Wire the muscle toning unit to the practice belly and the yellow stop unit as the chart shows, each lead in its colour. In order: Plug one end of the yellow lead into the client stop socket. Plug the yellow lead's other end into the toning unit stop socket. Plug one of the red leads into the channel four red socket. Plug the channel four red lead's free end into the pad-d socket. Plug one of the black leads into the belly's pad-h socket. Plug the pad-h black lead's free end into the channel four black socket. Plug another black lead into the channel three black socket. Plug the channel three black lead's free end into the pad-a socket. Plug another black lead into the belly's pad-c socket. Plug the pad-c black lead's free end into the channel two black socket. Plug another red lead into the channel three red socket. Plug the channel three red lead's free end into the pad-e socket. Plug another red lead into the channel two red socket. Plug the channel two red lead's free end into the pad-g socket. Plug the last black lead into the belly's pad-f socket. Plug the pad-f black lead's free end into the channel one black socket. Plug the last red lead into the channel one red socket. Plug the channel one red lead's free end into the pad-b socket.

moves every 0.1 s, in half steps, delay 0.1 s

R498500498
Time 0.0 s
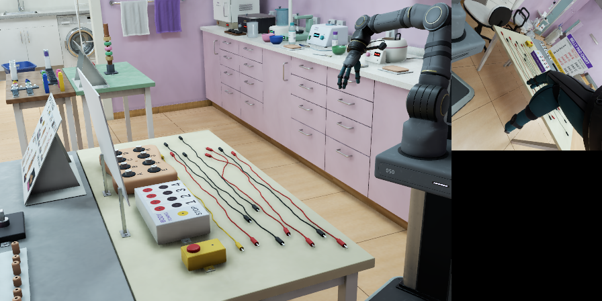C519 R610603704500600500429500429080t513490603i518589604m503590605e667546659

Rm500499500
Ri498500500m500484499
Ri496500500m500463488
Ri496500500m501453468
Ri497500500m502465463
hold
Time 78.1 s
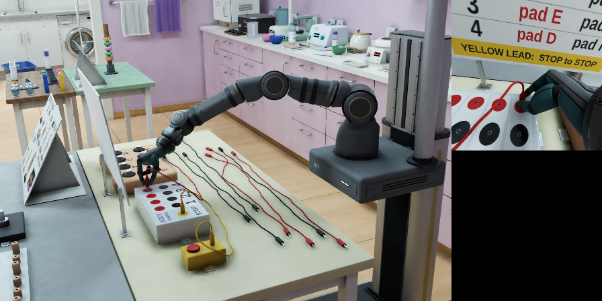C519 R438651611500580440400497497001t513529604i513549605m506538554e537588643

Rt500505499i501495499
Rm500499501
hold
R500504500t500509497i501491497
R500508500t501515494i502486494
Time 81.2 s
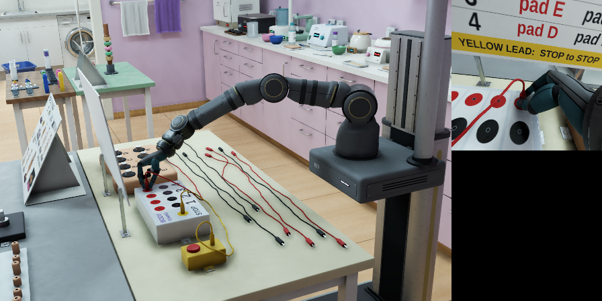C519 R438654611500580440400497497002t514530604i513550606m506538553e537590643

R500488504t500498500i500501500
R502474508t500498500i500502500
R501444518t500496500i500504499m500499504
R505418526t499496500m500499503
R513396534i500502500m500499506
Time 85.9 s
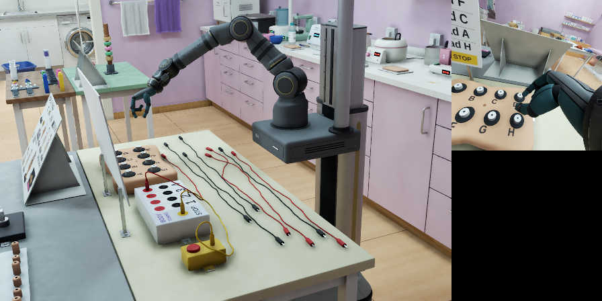C519 R420627710499589455400495492009t513524604i513555605m505536562e517553732

R552516498587478517500
R562530500591474521500
R566544500591470525500
R566558500585460527500
R560566502581452529500
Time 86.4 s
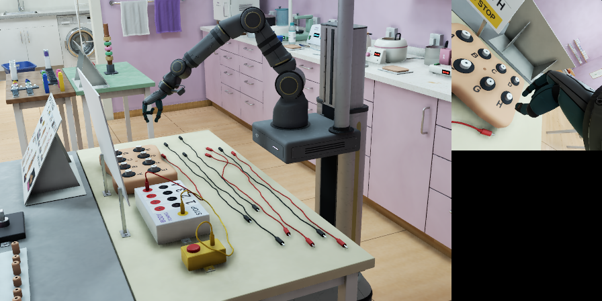C519 R431634712485598514406490469009t513524604i513555605m505536562e526545719

R552576504575442527500
R544586506569438526500
R534598509557442522500
R526604513543450520500
R513592514526468513500
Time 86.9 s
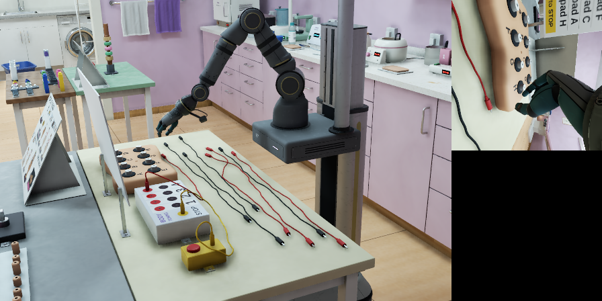C519 R439651714456578544427498431009t513524604i513555605m505536562e521548720

R505570514
R500540510504494502500
hold
hold
hold
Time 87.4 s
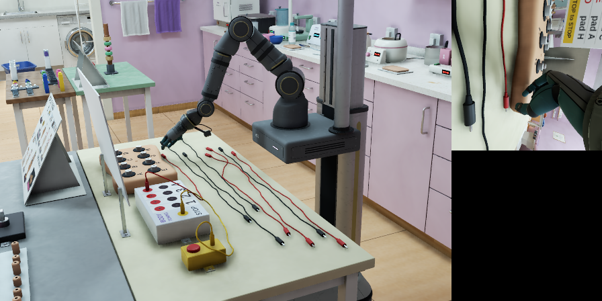C519 R440660716450574545433500426009t513524604i513555605m505536562e514553722

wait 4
R496500502504502502500
R492504506508504506500
R488518508513508514500
R486532511519512521500
R488548510519512521500
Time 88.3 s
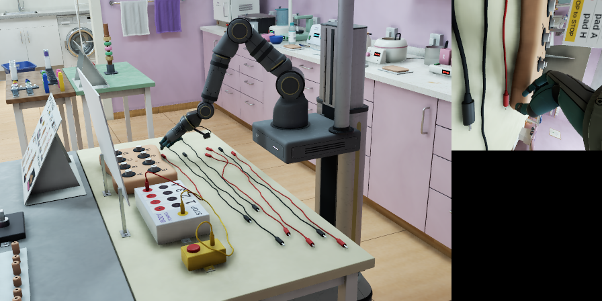C519 R438662717447568551430500428009t513524604i513555605m505536562e511556719

R492554510517510515500
R494548504i499501500
R494542504506502502500m500501501
R494522500
hold
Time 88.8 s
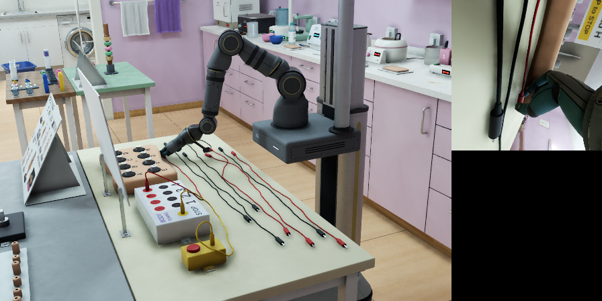C519 R437670719445560558428500431008t513524604i513555605m505535561e504565716

hold
Ri500501500m500502502
Rt500499501
hold
Rm500502503
Rt501499500
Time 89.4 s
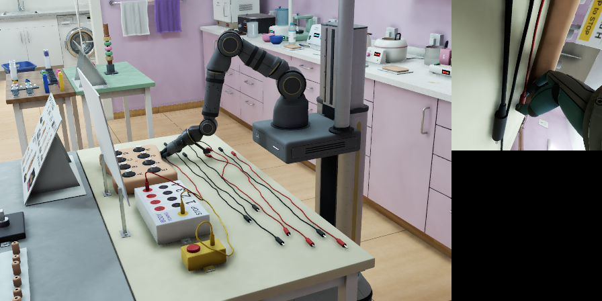C519 R437671719445560558428500431009t512524605i513555605m506535561e503565716

Rt501506500i500496500m500502502
hold
Rt501506500i501495500m500501501
Rt501506500i501494500
Rt501506500i501493500
Rt501503500
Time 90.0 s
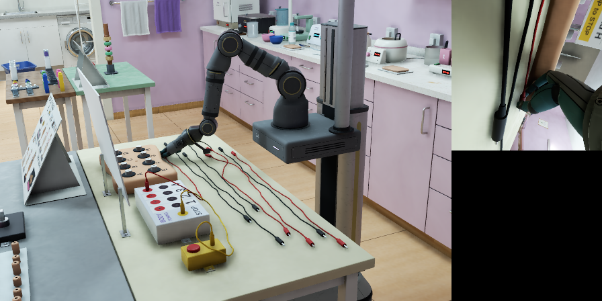C519 R437670719444560558428500431001t512530605i513553606m506535560e503565716

Rt501506498i501493498
Rt501510496i502489496m500502500
Rt502514495i503485494m500501498
Rt502512495m500500497
Rt501513495i502485494m500500497
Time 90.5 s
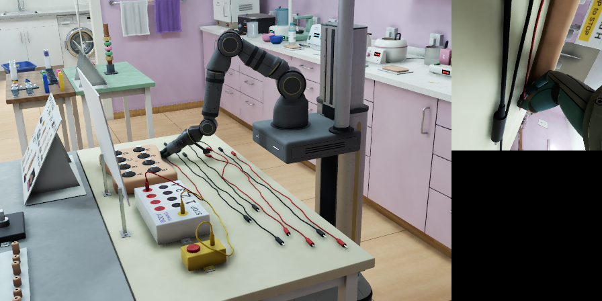C519 R437670719444560558428500431000t512532605i513551606m506535558e503565716

Ri502485495
R500494502m500500498
R502478502
R496446498492506498500
R484406493480518497500t502510497i502490497m500501499
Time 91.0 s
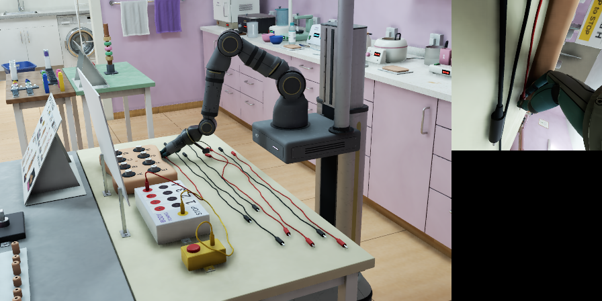C519 R437669719445560558428500431000t512531605i513550606m506535555e505563715

R464382489462532495500t501507498i501493498
R449376484442544492500m500502500
R431384480426550489500t501510497
R425398477416552489500i501495498
R415412475412548487500t502511497i501494498
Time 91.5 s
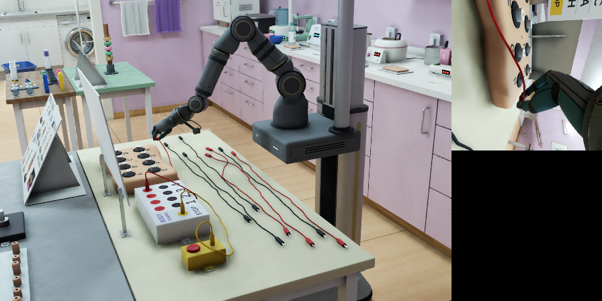C519 R429647716462580546412485454001t512529605i513550606m506537555e518550716

R407426473410540487500t502511497i501492498
R401442470408532485500t502512497i502490497m500500499
R399458472407526483500t502512496i502488496
R403476475405522483500t502513495i502487495m500500498e439562532
R409494479402522485500t502514495i502486495e432576544
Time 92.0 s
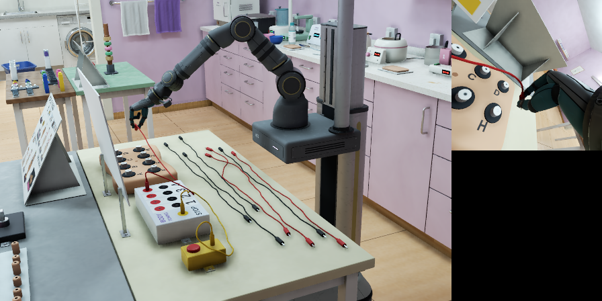C519 R410635708480598495402479492000t512531605i514550606m506537554e511556718

R419516483406520487500e432590552
R428540487412516489500
R446556492432510492500
R466560497
R484548499
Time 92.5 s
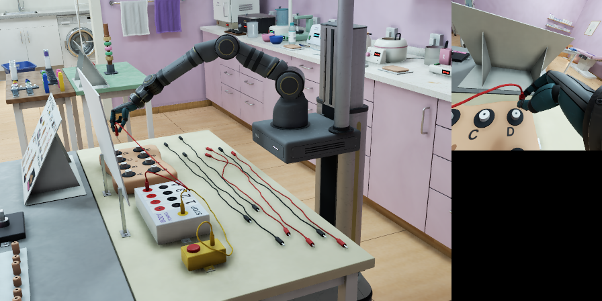C519 R396639703485580442401491513000t512531605i514550606m506537553e499574726

R494530500496500500500t503513496i501489496
Rt503509498i501492498
Rt502508498i500494498m499500501
Rt502508497
Rm500500502
